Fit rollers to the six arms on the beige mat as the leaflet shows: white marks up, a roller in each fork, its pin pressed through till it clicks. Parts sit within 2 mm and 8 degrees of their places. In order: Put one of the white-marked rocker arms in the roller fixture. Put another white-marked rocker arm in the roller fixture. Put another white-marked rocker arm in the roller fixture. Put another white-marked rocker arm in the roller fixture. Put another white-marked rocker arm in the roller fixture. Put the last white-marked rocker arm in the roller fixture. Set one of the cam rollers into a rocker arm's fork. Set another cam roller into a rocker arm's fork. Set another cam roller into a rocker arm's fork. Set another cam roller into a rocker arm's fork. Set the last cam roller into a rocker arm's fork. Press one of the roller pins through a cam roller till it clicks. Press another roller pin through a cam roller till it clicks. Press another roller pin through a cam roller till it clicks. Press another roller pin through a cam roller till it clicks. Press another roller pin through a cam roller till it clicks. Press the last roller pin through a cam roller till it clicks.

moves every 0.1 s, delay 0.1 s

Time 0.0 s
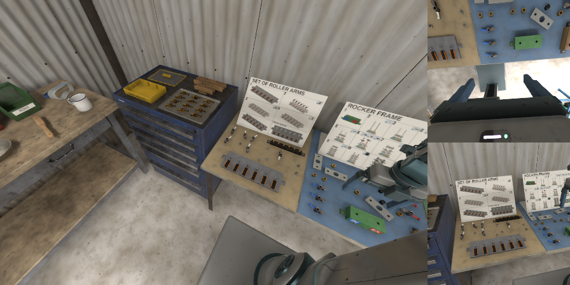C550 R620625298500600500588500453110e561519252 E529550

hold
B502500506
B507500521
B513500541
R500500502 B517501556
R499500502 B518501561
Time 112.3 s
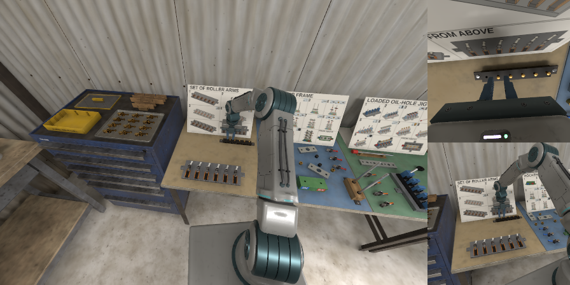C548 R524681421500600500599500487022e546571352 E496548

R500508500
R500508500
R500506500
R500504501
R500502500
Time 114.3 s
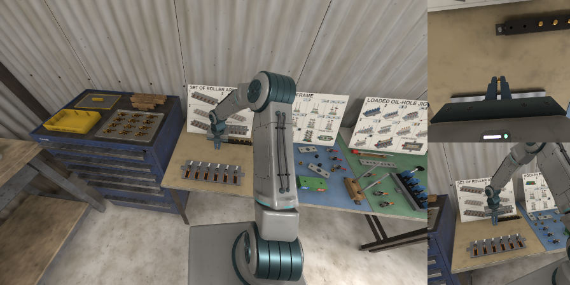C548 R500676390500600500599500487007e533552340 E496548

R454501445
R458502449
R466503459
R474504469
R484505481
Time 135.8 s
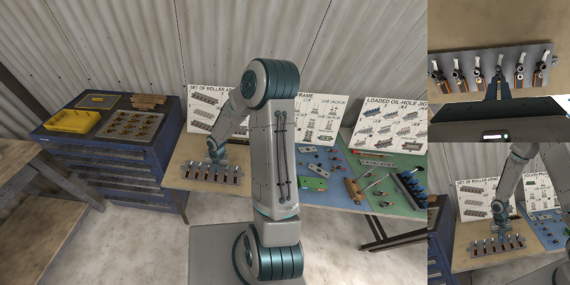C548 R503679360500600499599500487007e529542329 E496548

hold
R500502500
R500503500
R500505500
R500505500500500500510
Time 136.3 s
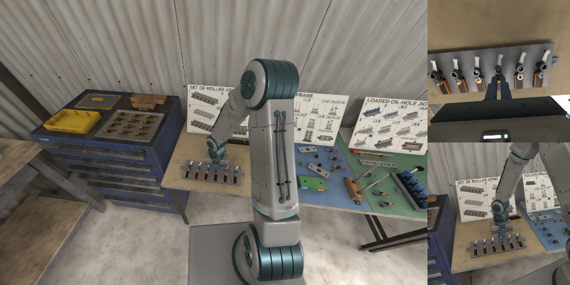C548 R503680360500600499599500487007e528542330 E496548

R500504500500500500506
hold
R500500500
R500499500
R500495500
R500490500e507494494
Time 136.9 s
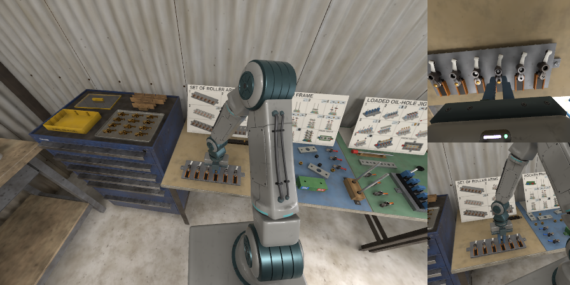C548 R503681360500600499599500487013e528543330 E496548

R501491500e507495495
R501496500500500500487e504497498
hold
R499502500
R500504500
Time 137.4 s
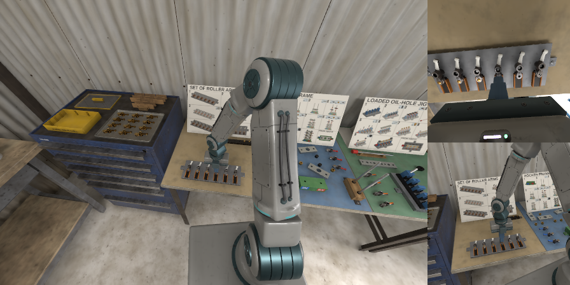C548 R503678360500600499599500487000e530542329 E496548

R500506500
R500507500
R500508500
R500510500
R500511500
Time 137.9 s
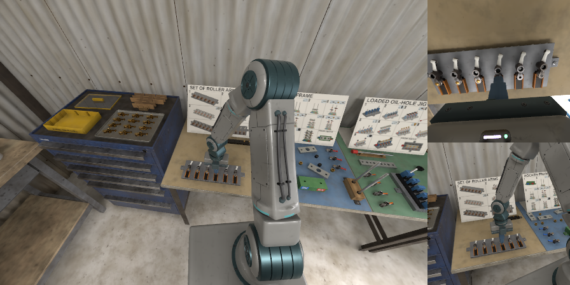C548 R503681361500600499599500487000e529543331 E496548

hold
hold
R501503501
R502498503
R509491512
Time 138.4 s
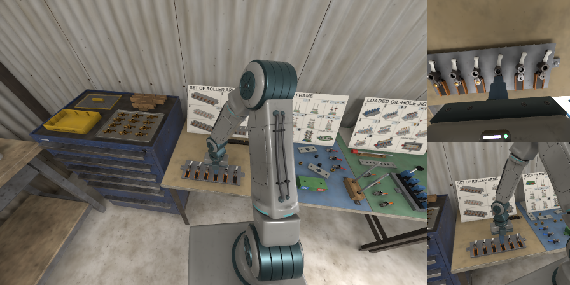C548 R503681360500600499599500488000e529543331 E496548

R518486523501500500522
R529488540
R538495548
R543499555
R545500557e536523518
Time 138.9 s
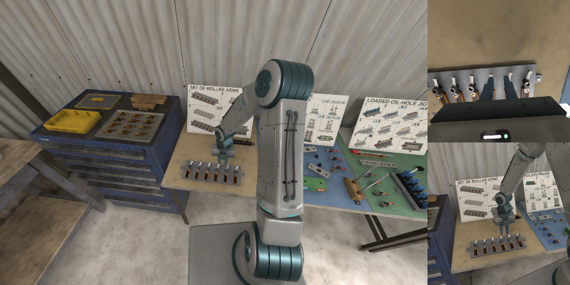C548 R516677377500600500599500488022e542546334 E496548

R545500557
R545500557
R542501554500500500500
R538502550
R531505540
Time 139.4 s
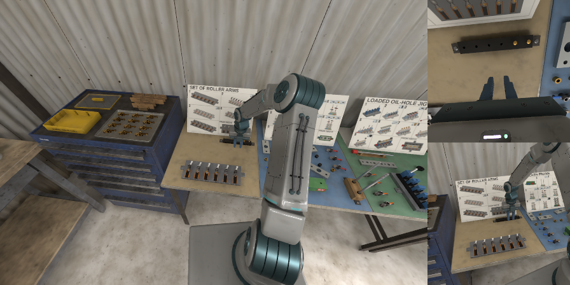C548 R537677406500600499599500488022e557561344 E496548

R524507530
R515508519
R508507511
R503505505
hold
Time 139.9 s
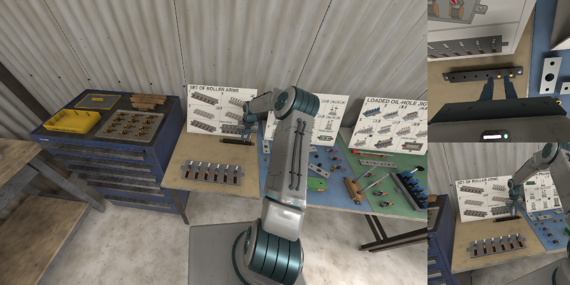C548 R547681418500600499599500487022e559569348 E496548

hold
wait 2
R500502500
R500505500
R500508500
R499508500
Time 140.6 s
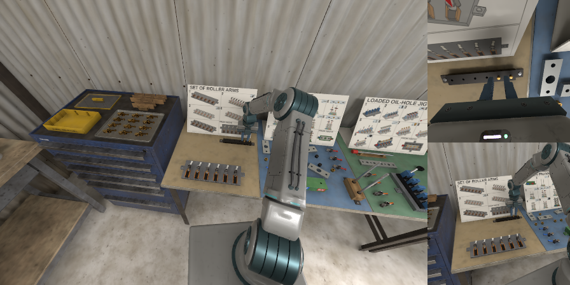C548 R547682418500600500599500488022e559570349 E496548

R500506500
R500504500
R501503500
R500502500500500500485
hold
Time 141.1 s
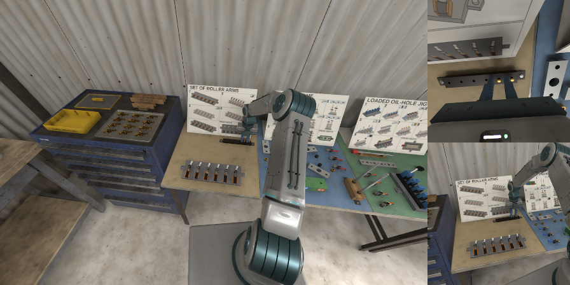C548 R547685418500600500599500488022e559572349 E496548

hold
hold
R500499500
R500494499500500500497
R498487497500500500506
R494480488
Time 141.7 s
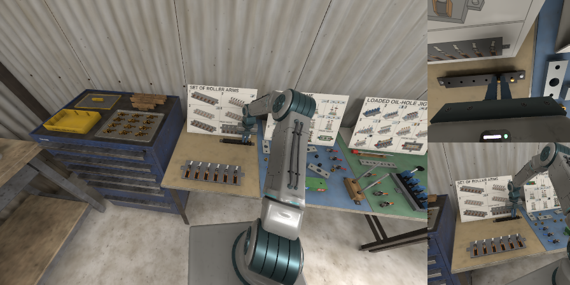C548 R546684418500600500599500488007e559570348 E496548

R488476477
R480482462e496466479
R473491451
R469499444
R468500441
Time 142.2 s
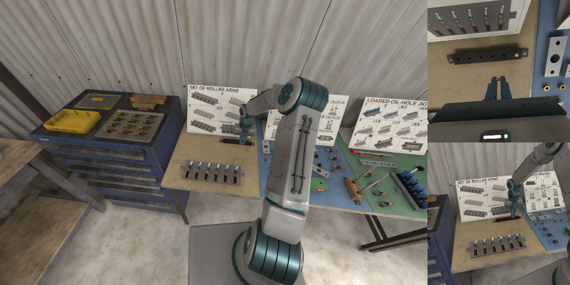C548 R537676401500600500599500487007e555554339 E496548

R468500441
R469500441
R470501444
R472502448
R477504458
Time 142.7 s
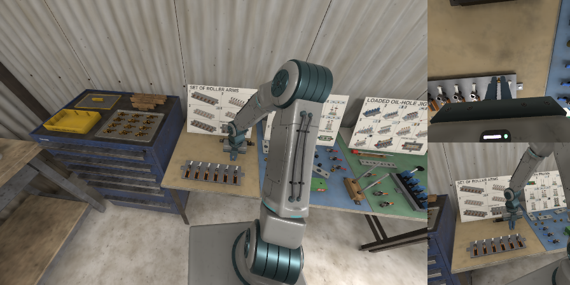C548 R522676371500600500599500487007e543541329 E496548

R484505469
R490505481
R494504489
hold
R499501499
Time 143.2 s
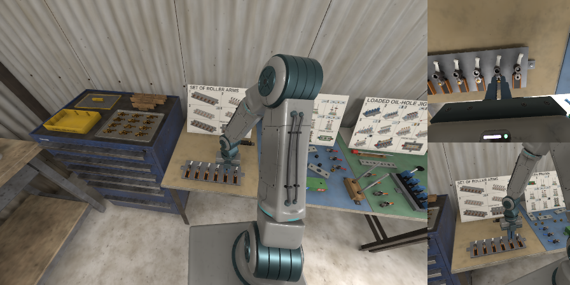C548 R516678359500600500599500487007e537539327 E496548

hold
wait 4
R499500499
R498501498
hold
R500502499
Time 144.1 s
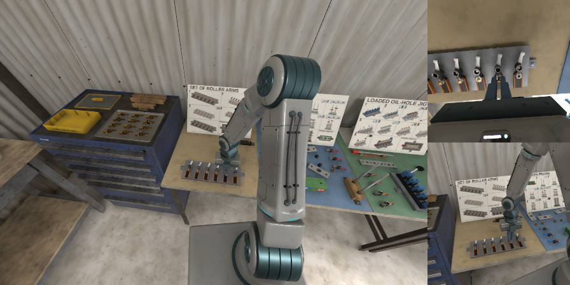C548 R515678359500600499599500487007e536540327 E496548

R501503500
R500503500
hold
hold
R501500500
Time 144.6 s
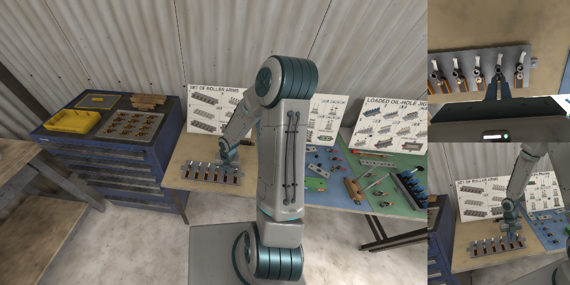C548 R515679359500600499599500487007e536540328 E496548

hold
hold
R500502500
R500504500
R500505500
R500504500500500500510
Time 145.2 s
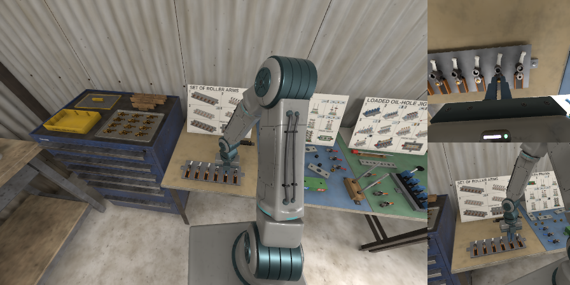C548 R515680359500600499599500487007e536541329 E496548

R500504500500500500506
hold
R500500500
R500498500
R500494500
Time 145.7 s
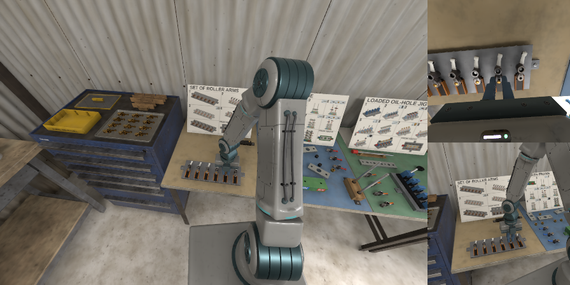C548 R515681359500600499599500487013e535541329 E496548

R500490500
R500491500
R500496500500500500487
hold
R500502500
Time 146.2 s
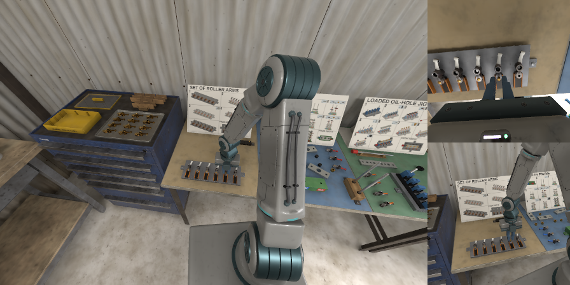C548 R515678359500600499599500487000e536539327 E496548

R500504500
R500507500
R500508500
R500508500
R500509500
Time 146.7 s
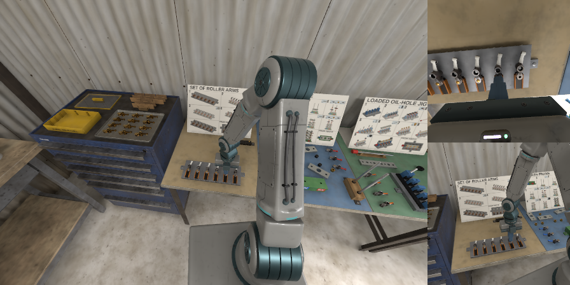C548 R515680359500600500599500487000e535541329 E496548

R500510500
R500508500
hold
hold
R501503501e504502502
R502498503e507500499
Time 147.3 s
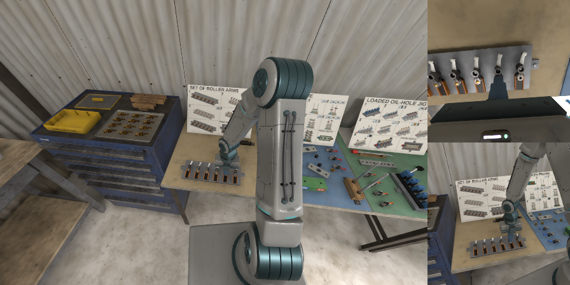C548 R515681359500600500599500487000e536541329 E496548

R508491512e514498498
R516486523500500500522e520498498
R525489537e527505504
R533496548e530514511
R538499556e532520516
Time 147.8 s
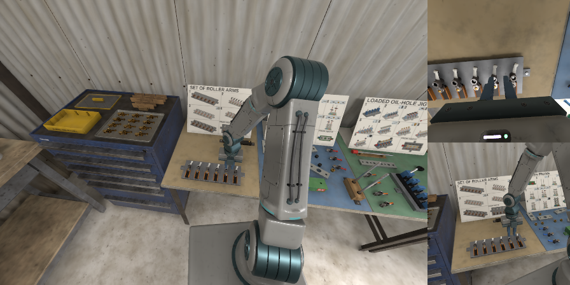C548 R523677370500600499599500487022e546544331 E496548

R540499558
R540499558
R539500558
R537501555
R535503551
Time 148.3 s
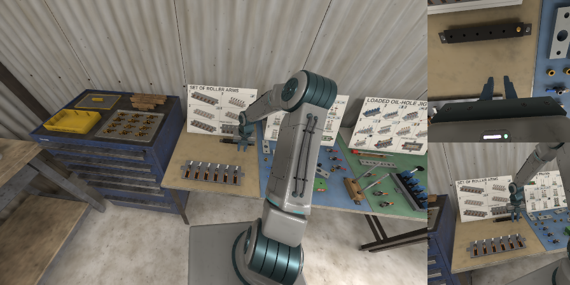C548 R542677400499600499599500488022e560557340 E496548

R528505541
R521508531
R513508519
R507507511
R503504505
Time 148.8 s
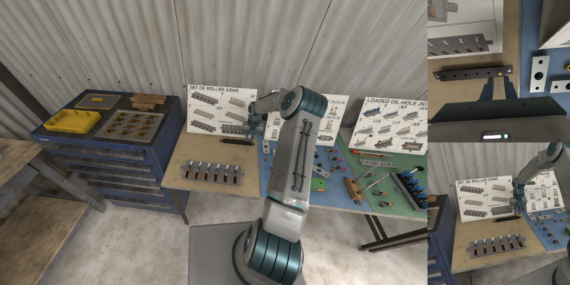C548 R553680416500600499599500488022e563569346 E496548

hold
R500501500
hold
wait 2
R500502500
R500504500
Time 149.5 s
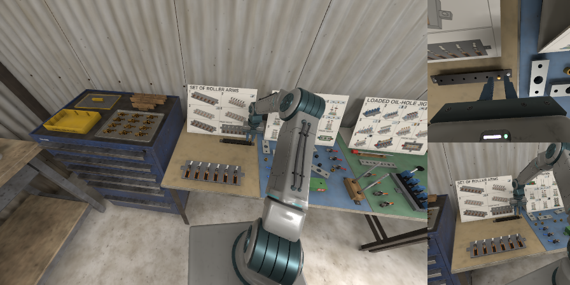C548 R554681417500600499599500488022e563570347 E496548

R500507500
R500508500
R500507499
R500504500
R500502500
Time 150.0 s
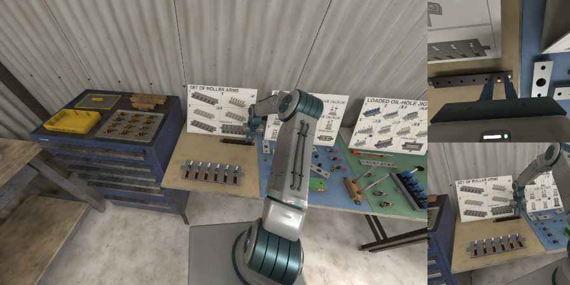C548 R554685417500600499599500488022e563571348 E496548

R500501500500500500485
hold
hold
hold
R500499500500500500497e504501499
R500494499
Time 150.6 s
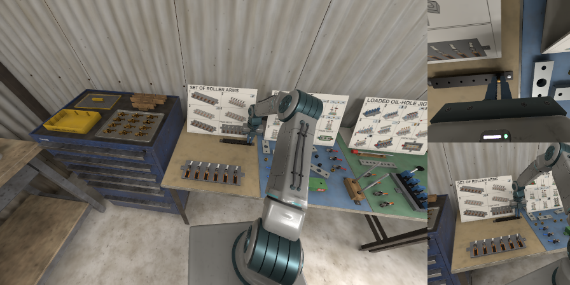C548 R554685417500600499599500488007e564572348 E496548

R499488497
R494480488
R489476477
R483482462
R478492450
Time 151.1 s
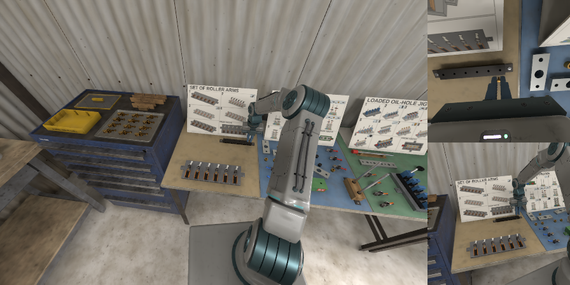C548 R551677411500600500599500487007e563560341 E496548

R474499443
R473500441
R473500441
R473500441
R474501444e482478481
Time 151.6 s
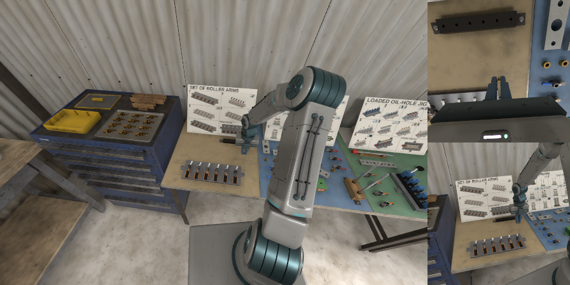C548 R538676381500600500599500487007e554545330 E496548

R476502448e482482484
R481504458e483488489
R486505468e485492494
R491505480e491497498
R495504489
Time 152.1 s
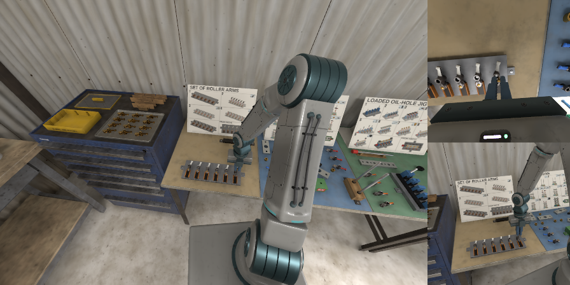C548 R529677359500600500599500487007e546539325 E496548

R498503496
hold
hold
hold
hold
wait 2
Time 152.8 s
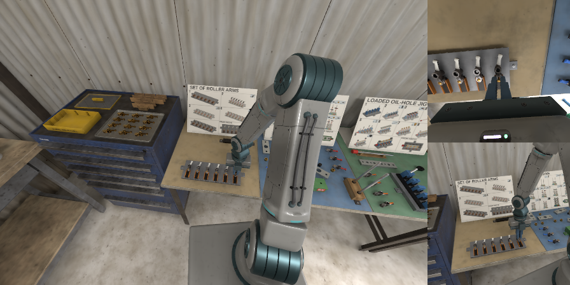C548 R528678358499600499599500487007e545539325 E496548

R499500499
R499501497
hold
R500501499
R500502501
R500503500
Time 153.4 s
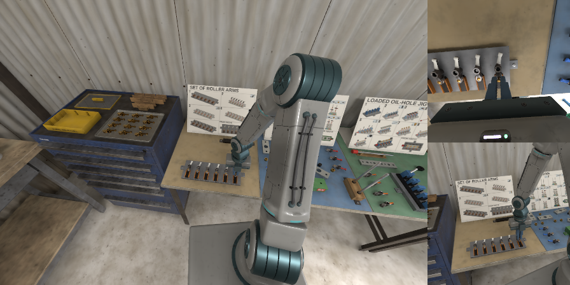C548 R527679357499600499599500487007e545539325 E496548

R500503500
hold
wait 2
R500501500
R500503501
R500505501
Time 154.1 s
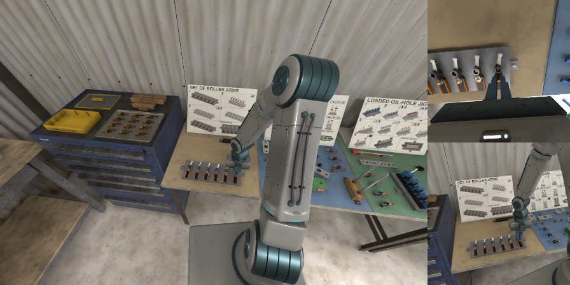C548 R527680357499600499599500487007e544540326 E496548

R500505501500500500507
R500504501
R500501500
R501494499
R501490499
